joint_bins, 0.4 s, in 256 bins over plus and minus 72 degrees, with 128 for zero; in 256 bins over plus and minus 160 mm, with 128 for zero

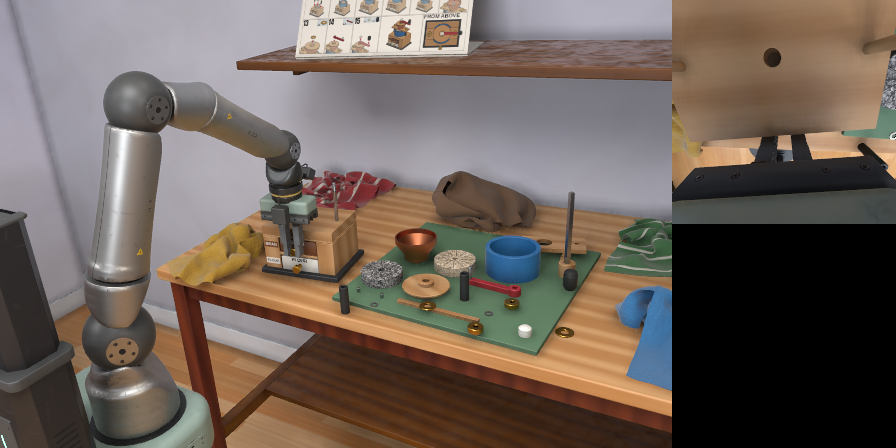R joints 36 11 32 114 -7 57 -8, 461 -52 76, 0 0 -100, 13 -99 0, 16. Torso joints 346. Base. Camera -510 -827 649, 76 52 -39, 53 -84 -8

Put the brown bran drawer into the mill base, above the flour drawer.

128 128 128 128 128 128 128 73 128 128 128 128
